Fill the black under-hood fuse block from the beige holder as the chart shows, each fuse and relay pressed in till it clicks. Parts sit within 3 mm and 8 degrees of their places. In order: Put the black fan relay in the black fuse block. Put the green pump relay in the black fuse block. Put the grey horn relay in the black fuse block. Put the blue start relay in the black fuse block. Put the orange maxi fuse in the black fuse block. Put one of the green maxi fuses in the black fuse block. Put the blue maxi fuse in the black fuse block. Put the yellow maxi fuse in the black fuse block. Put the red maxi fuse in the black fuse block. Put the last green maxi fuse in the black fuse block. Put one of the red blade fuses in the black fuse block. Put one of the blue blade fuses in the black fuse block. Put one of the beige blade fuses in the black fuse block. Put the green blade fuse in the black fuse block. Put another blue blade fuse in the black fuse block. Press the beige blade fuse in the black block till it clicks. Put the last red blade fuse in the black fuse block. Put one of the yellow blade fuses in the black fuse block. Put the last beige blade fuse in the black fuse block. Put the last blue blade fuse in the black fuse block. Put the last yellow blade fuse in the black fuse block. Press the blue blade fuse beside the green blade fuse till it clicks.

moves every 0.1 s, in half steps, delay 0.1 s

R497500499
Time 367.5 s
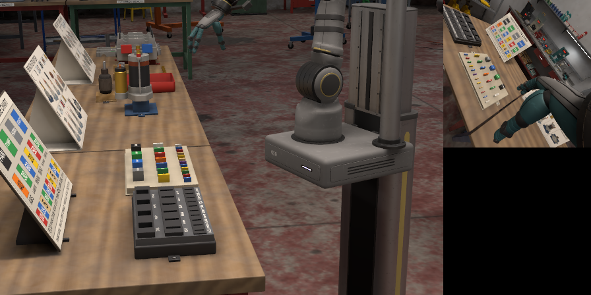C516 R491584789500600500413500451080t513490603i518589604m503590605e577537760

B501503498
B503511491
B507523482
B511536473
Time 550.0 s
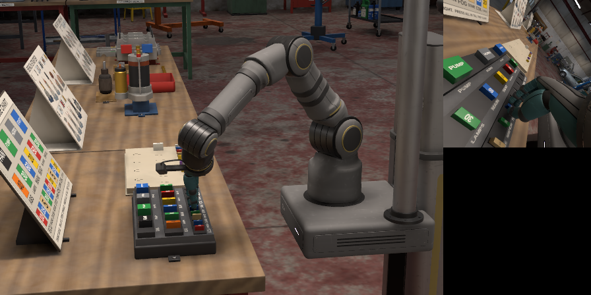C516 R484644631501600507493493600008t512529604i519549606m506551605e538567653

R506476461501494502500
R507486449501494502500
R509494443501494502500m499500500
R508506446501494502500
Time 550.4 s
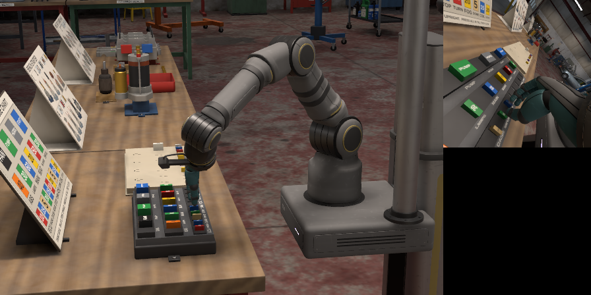C516 R485640626500600507490493599013t513526604i520553605m506552605e539567652

R509514452500494500500
R506522468500494500500
R502524483
R499520494
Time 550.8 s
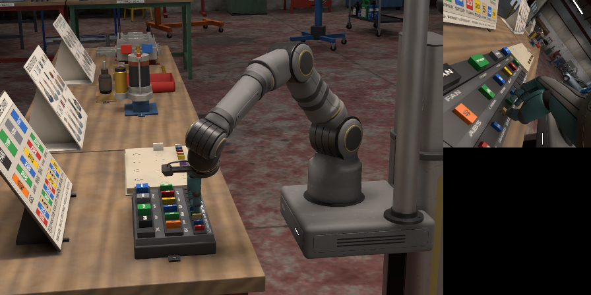C516 R486641618499600507487493599014t513526604i520553605m505552605e538570648

R500516500
hold
hold
hold
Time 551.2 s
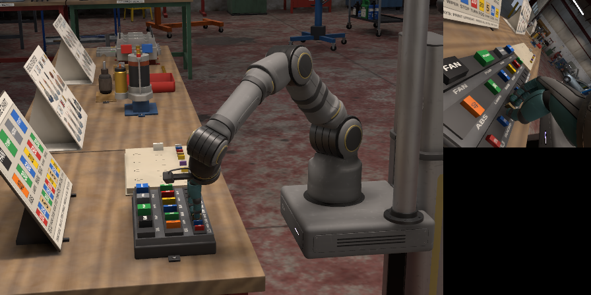C516 R486644617499600507486493599014t513526604i520553605m505552605e537571647

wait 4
Rt500504500i500496500m500496500
hold
Ri500496500m500496500
Rt500504500i500496500m500496500
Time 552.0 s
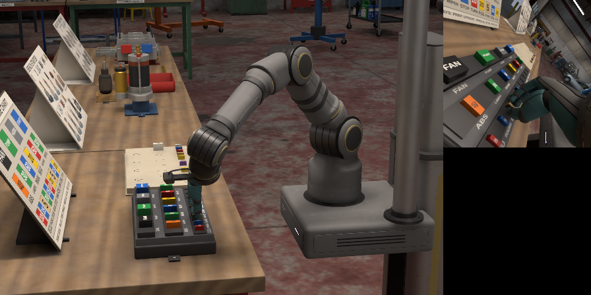C516 R486644617499600507486493599009t513529604i520550605m505550605e537571647

Ri500496500m500496500
Rt500503500i500496500m500496500
Rt500499500i500495500m500501500
Rt500506498i500498499m500498499
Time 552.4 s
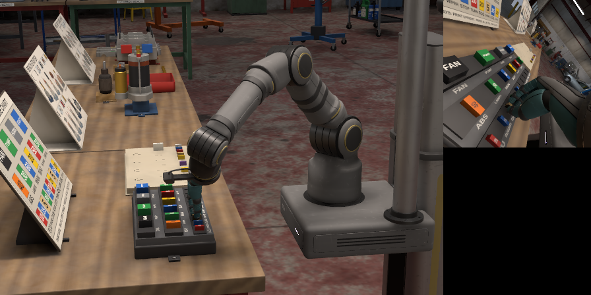C516 R486644617499600507486493599003t513531605i520546605m505546605e537571647

Rt501513495i499496497m500495497
Rt502519492i498494496m500492496
Rt502517493i498493497
hold
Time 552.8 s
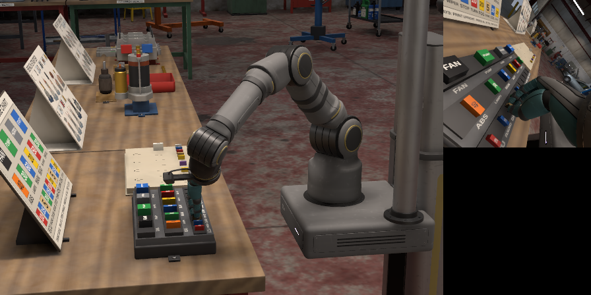C516 R486644617499600507486493599001t513533604i520546605m506546605e537571647

Rt502515494i498492497
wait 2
R498502501
R498504501
R498508501
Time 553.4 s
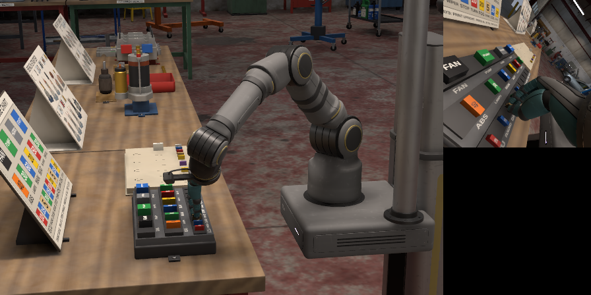C516 R486644617499600507486493599000t513533604i520546605m506546605e537571647

R498512501
R498514501
R498516501
R499516503
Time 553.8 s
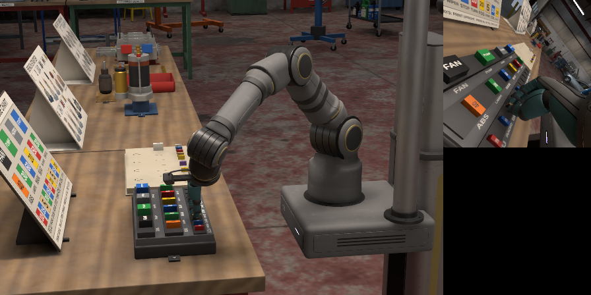C516 R486645617499600507486493599000t513533604i520546605m506545604e537572647

hold
R499504503
R501494502
hold
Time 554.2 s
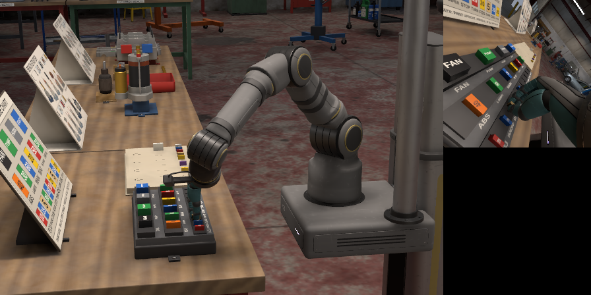C516 R486646617499600507486493599000t513533604i519546605m506546605e537572646

R501494502
hold
hold
hold
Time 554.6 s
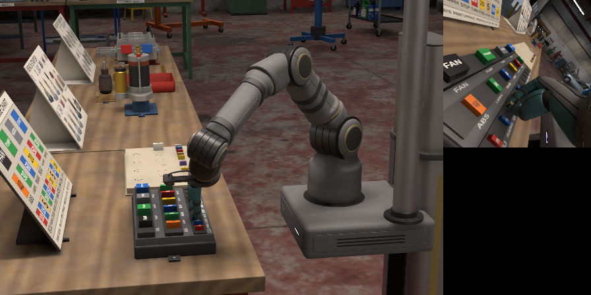C516 R486645617499600507486493599000t513533604i519546605m506546605e537571647

R498500501i499493497m498492496
hold
R498504501
R498508501
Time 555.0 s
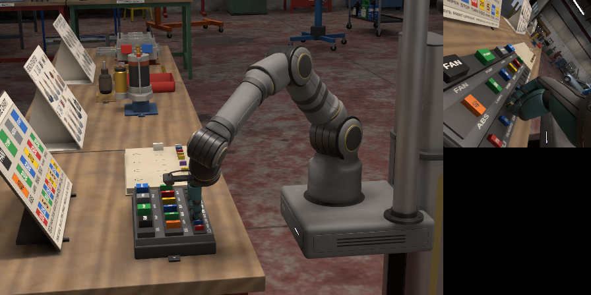C516 R486645617499600507486493599000t513533604i520546605m505546605e537571647

R498510501
R498510501
R498510501
R498510501
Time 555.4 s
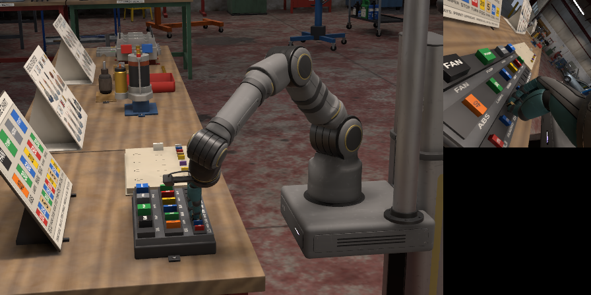C516 R486646617499600507486493599000t513533604i520546605m505546605e537572646

hold
R501510502
hold
hold
